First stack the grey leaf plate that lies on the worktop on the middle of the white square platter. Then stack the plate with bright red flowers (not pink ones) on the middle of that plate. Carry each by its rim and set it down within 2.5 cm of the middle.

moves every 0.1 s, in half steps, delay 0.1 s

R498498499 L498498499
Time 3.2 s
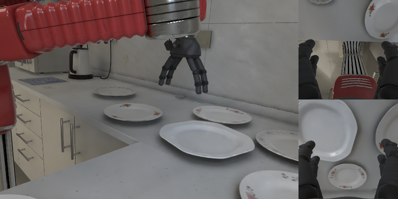C514 R525533432500600500428500569126t518426647i518574647m482574647r482426647e506486353 L436502496500600500572500431126t518574647i518426647m482426647r482574647e360458523

R491510513505502505500t500504500i500496500m500496500r500504500
R481528535516504514500t500507500i500493500m500493500r500507500
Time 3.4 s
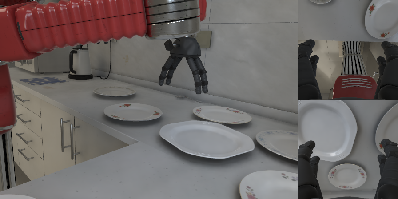C514 R525533433500600500428499569126t518426647i518574647m482574647r482426647e506486353 L436502496500600500572500431126t518574647i518426647m482426647r482574647e360458523

R469538559524506520500t500510500i500490500m500490500r500510500
R460536578527508523500t500510500i500490500m500490500r500510500
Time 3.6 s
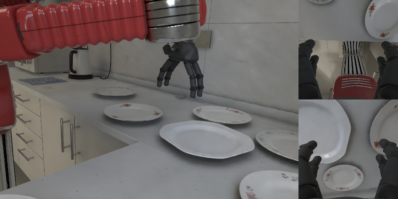C514 R523537437493600507429490570121t518432647i518568647m482568647r482432647e507487354 L436502496500600500572500431126t518574647i518426647m482426647r482574647e360458524

R453526590527508523500t500509500i500490500m500490500r500510500 L499496498
R450520595527506522500t500507500i500489500m500489500r500511500
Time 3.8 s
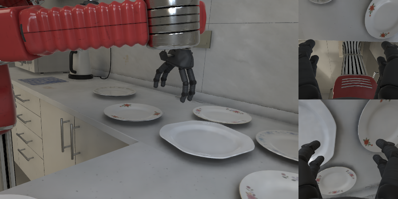C514 R518541447485597517433477571108t518438647i518562647m482562647r482438647e508490356 L436502496500600500572500431126t518574647i518426647m482426647r482574647e360458524

R451516593524506518500t500505500i500489500m500489500r500511500
R449514593521506517500t500505500i500489500m500489500r500511500e504512551
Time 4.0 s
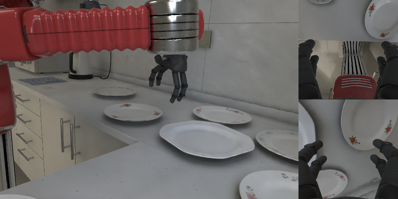C514 R512543457478594526437466569097t518443647i518555647m482555647r482445647e508493360 L436502496500600500572500431126t518574647i518426647m482426647r482574647e360458523

R448512596519504517500t500506500i500489500m500489500r500511500
R452510595518504514500t500507500i500489500m500489500r500511500
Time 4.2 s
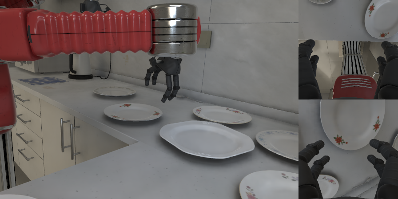C514 R507545468473590533440457568087t518446647i518549647m482549647r482451647e509494366 L436502496500600500572500431126t518574647i518426647m482426647r482574647e360458523

R450512595518504514500t500508500i500489500m500489500r500511500
R450510595516504512500t500509500i500489500m500489500r500511500
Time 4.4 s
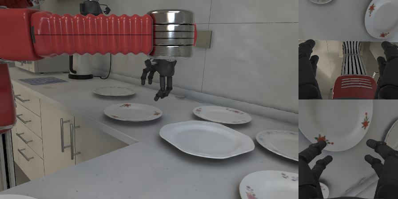C514 R501546478469587539444450566076t518450647i518542647m482542647r482458647e509496372 L436502496500600500572500431126t518574647i518426647m482426647r482574647e360458523

R447510598516504512500t500509500i500488500m500488500r500512500
R446508596513504511500t500509500i500488500m500488500r500512500
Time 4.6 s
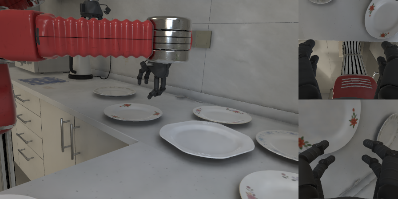C514 R494548492464582545448442563061t518457647i518534647m482534647r482466647e507500383 L436502496500600500572500431126t518574647i518426647m482426647r482574647e360457523

R449510593513504509500t500509500i500488500m500488500r500512500
R450510595513504509500t500509500i500494500m500494500r500506500
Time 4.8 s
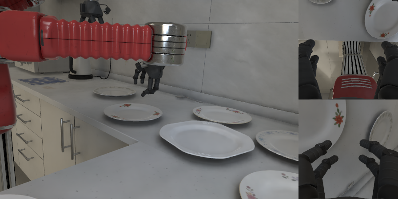C514 R490549500462579548451439562052t518461647i518529647m482529647r482471647e507501387 L436502496500600500572500431126t518574647i518426647m482426647r482574647e360458523

R450512595512504507500t500510500i500495500m500495500r500505500
R448514596510504507500t500511500
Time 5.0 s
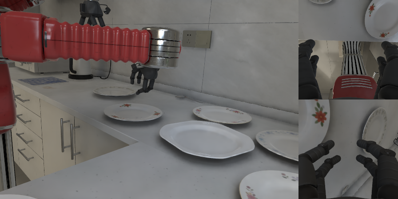C514 R485550510460576552454435560042t518467647i518525647m482525647r482475647e504504395 L436502496500600500572500431126t518574647i518426647m482426647r482574647e360457523

R452518588510504507500t500504499i500492498m500492498r500508498
R453520584510502506500t500514495i500478492m500478492r500522492
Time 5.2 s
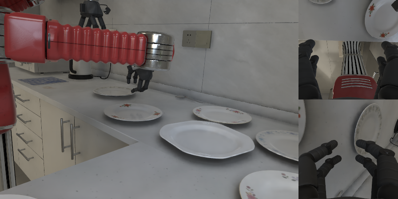C514 R479552520458573555456431558033t518474647i518523647m482523647r482477647e501506404 L436502496500600500572500431126t518574647i518426647m482426647r482574647e360457523

R461520569507502504500t500503500i500501500m500501500r500499500
R469518552505502503500
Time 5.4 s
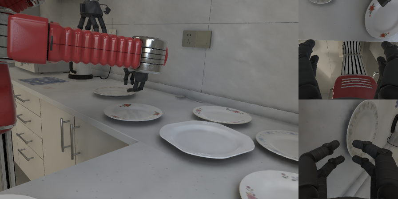C514 R474555531457570557458428556014t518481644i518510643m482510643r482490643e495510415 L436502496500600500572500431126t518574647i518426647m482426647r482574647e360457523

R481514530
R491506513502502501500
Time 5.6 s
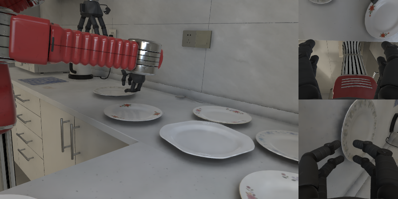C514 R471557534457569558459428556026t518478646i518519646m482519646r482481646e493511417 L436502496500600500572500431126t518574647i518426647m482426647r482574647e360457523

hold
R499496498502500499500
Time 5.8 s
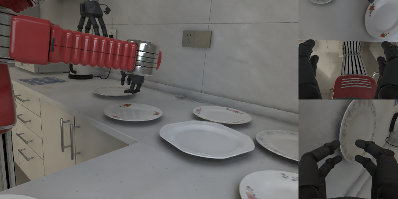C514 R471558535457568559460427555029t518477647i518522647m482522647r482478647e492512419 L436502496500600500572500431126t518574647i518426647m482426647r482574647e360457523

R499496498
hold
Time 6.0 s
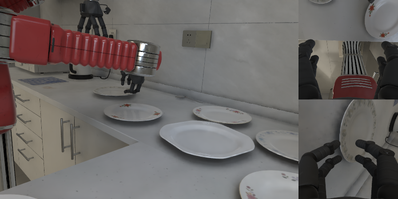C514 R471558535457568559460427555029t518477647i518522647m482522647r482478647e492512418 L436502496500600500572500431126t518574647i518426647m482426647r482574647e360457523

R494514502
R486538510
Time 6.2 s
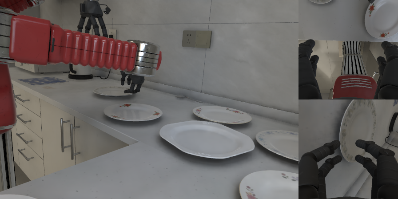C514 R471558535457568559460427555029t518477647i518523647m482523647r482477647e492512418 L436502496500600500572500431126t518574647i518426647m482426647r482574647e360457523

R483546515
R484538517
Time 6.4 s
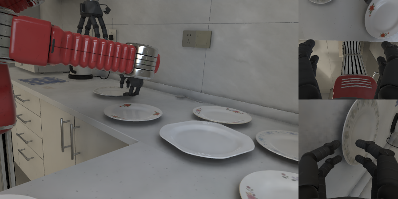C514 R470563537457568559460427555029t518477647i518523647m482523647r482477647e491514420 L436502496500600500572500431126t518574647i518426647m482426647r482574647e360457523

R484520517
R483508519
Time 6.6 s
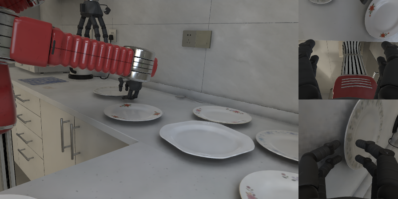C514 R468567539457568559460427555029t518477647i518523647m482523647r482477647e489517422 L436502496500600500572500431126t518574647i518426647m482426647r482574647e360458523

R483500521
R481500522
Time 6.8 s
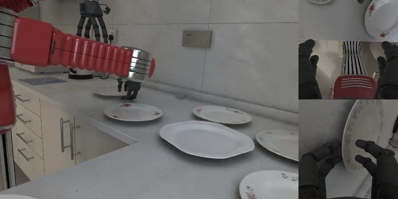C514 R466567541457568559460427555029t518477647i518523647m482523647r482478647e487518424 L436502496500600500572500431126t518574647i518426647m482426647r482574647e360457523

R486500516
hold
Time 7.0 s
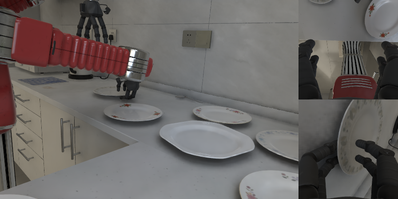C514 R465567543457568559460427555029t518477647i518523647m482523647r482479646e484518427 L436502496500600500572500431126t518574647i518426647m482426647r482574647e360457523

hold
Rt500501500i500499500m500499500r500499500
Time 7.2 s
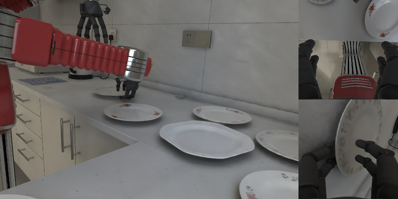C514 R464568544457568559459427555029t518477647i518523647m482523647r482479646e483517428 L436502496500600500572500431126t518574647i518426647m482426647r482574647e360458523

R499502498i500496500m500496500
R499504498i500495500m500495500
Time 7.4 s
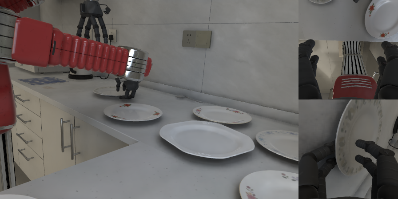C514 R464568544457568559459427555029t518477647i518522647m482522647r482479646e483517428 L436502496500600500572500431126t518574647i518426647m482426647r482574647e360458523

R499506498498500501500i500495500m500495500
R499508498498500499500i500495500m500495500
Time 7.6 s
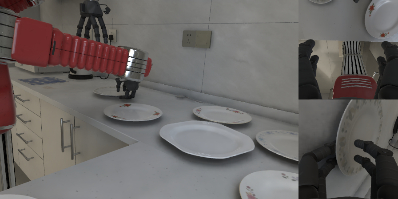C514 R465568544457568559459427555025t518478647i518519647m482519647r482480646e483518427 L436502496500600500572500431126t518574647i518426647m482426647r482574647e360458523

R499508498i500495500m500495500
Ri500495500m500495500r500497501
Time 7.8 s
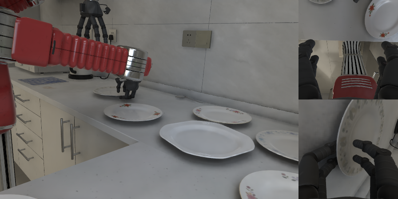C514 R465568543458569558459428556021t518480646i518516647m482516647r482481646e483517428 L436502496500600500572500431126t518574647i518426647m482426647r482574647e360458523

R501506496504500505500i500495500m500495500
R501502496511500509500i500495500m500495500
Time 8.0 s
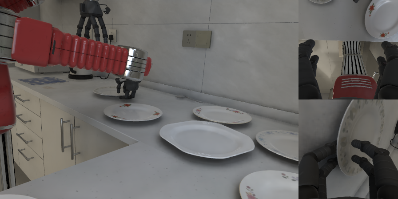C514 R465568543458569558459428556018t518480646i518514647m482514647r482482646e483517428 L436502496500600500572500431126t518574647i518426647m482426647r482574647e360458523

R502496493518498514500i500495500m500495500
R502490493524498518500i500494500m500494500
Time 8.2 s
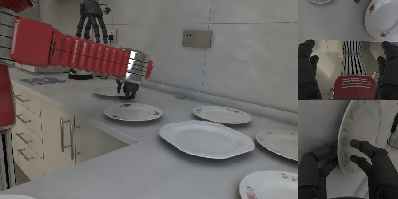C514 R465568543456565562461424552016t518479647i518511647m482511647r482482646e484519426 L436502496500600500572500431126t518574647i518426647m482426647r482574647e360458523

R502482493529500523500i500494500m500494500
R502478493532500524500t500507498i500491496m500491496r500509497
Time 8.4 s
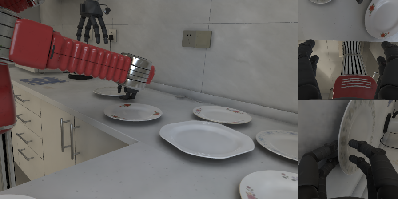C514 R465566543450553568468415543013t518478647i518507647m482507647r482478647e487526421 L436502496500600500572500431126t518574647i518426647m482426647r482574647e360458523

R502476493532500524500t500521491i500475484m500475484r500530487
R503472495531500522500t500532484i500464471m500464471r500544474
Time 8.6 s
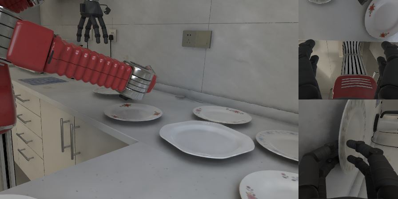C514 R465563542446540573476409533000t518484645i518500643m482500643r482485645e487532418 L436502496500600500572500431126t518574647i518426647m482426647r482574647e360458523

R503470495531500520500t500528484i500467472m500466471r500541473
R501466496529500521500r500539474
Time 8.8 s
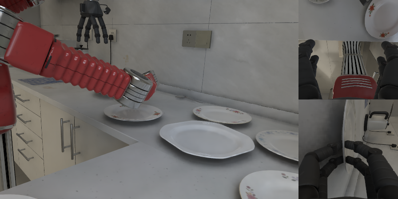C514 R465561542444531576481405525000t518486644i518499643m482500643r482487644e486534417 L436502496500600500572500431126t518574647i518426647m482426647r482574647e360458523

R501458496526500520500i500467472r500538475
R503450495523502516500t500525486m500466471
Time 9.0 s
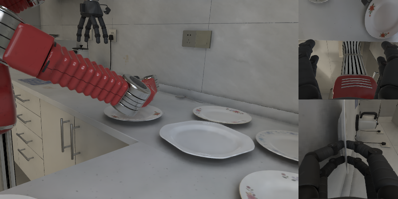C514 R466557542441517579490401514000t518487643i518500643m482501644r482487644e484541415 L436502496500600500572500431126t518574647i518426647m482426647r482574647e360458523

R517448479518506512500i500465470m500464469
R534452459510510507500
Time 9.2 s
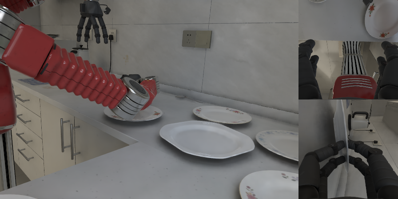C514 R467551540442510581494401508000t518487643i518501644m482501644r482487644e485543412 L436502497500600500572500431126t518574647i518426647m482426647r482574647e360457523

R551458438505516503500
R558466426504522501500
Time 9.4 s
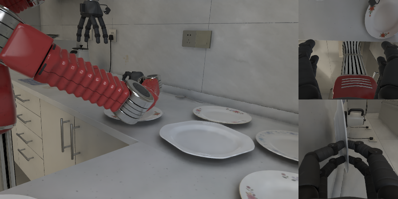C514 R471548536445509583495400507000t518487643i518501644m482501644r482487644e487543408 L436502496500600500572500431126t518574647i518426647m482426647r482574647e360457523

R564474416504526501500
R561480414503526503500t500523487i500464468m500463467
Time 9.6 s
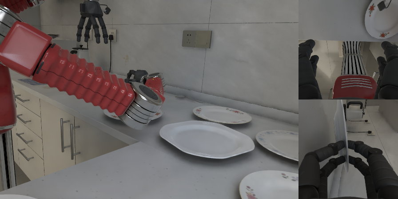C514 R478546528454509588496400507000t518487643i518501644m482501644r482487644e493542398 L436502496500600500572500431126t518574647i518426647m482426647r482574647e360458523

R561484412502528501500
R554486410502526501500
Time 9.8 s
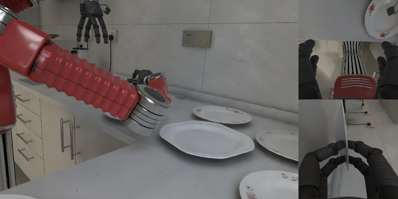C514 R486544519463508593497400508000t518487643i518501644m482501644r482487644e497541386 L436502496500600500572500431126t518574647i518426647m482426647r482574647e360458523

R549486409504526501500
R548488404504526501500
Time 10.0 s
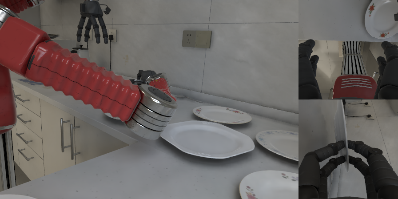C514 R492543510472509596498400508000t518487643i518501644m482501644r482487644e500539374 L436502496500600500572500431126t518574647i518426647m482426647r482574647e360458523

R543492403502526501500
R541492401502526501500
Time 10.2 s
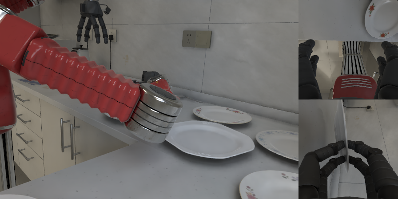C514 R499543496485508599499400508000t518487643i518501644m482501644r482487644e502533356 L436502496500600500572500431126t518574647i518426647m482426647r482574647e360458523

R535492403504526499500
R533492403504526499500
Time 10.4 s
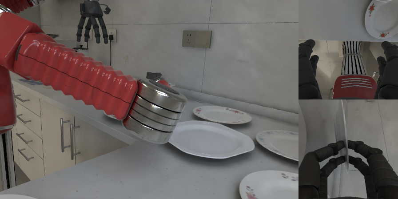C514 R504543486495508600500400508000t518487643i518501644m482501644r482487644e502529346 L436502496500600500572500431126t518574647i518426647m482426647r482574647e360458523

R530492400502526499500
R528494399502526501500e474462408
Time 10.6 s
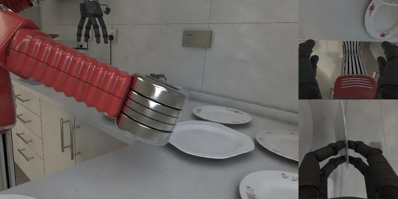C514 R507543478503508600500400508000t518487643i518501644m482501644r482487644e501527340 L436502496500600500572500431126t518574647i518426647m482426647r482574647e360458523

R524494402504526499500e470462417
R522494400504528499500t500523489m500463466
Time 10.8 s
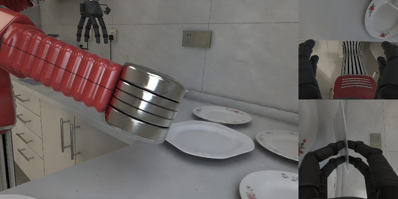C514 R511543464515509599501400508000t518487643i518501644m482501644r482487644e496519326 L436502496500600500572500431126t518574647i518426647m482426647r482574647e361458523

R520496401504528499500
R518496401504526499500
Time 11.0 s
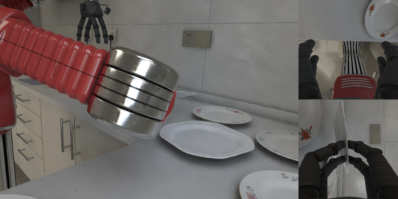C514 R514543453525508596502400508000t518487643i518501644m482501644r482487644e493513318 L436502496500600500572500431126t518574647i518426647m482426647r482574647e361458523

R519498397504526499500
R518498395502526499500
